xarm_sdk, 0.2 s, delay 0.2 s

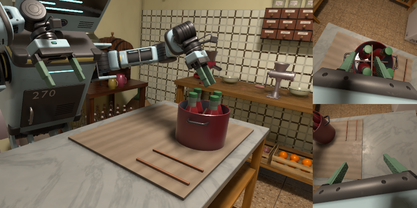R 472 -109 241, 54 20 -82, 34 -94 0, 105. L 655 353 222, 56 16 -82, 28 -96 1, 56. Base. Camera 1127 -397 393, -67 68 -30, 70 72 6
right.set_servo_cartesian([471.9, -108.7, 240.5, 179.9, -35.2, 20.0])
right.set_gripper_position(810)
left.set_servo_cartesian([654.8, 353.4, 221.9, 179.5, -35.4, 16.4])
left.set_gripper_position(434)
base.move(0.0, 0.0, 0.0)

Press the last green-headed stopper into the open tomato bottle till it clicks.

right.set_servo_cartesian([471.3, -108.5, 240.8, 179.9, -35.2, 20.1])
left.set_servo_cartesian([555.4, 354.7, 231.4, 179.6, -35.1, 15.6])
left.set_gripper_position(848)
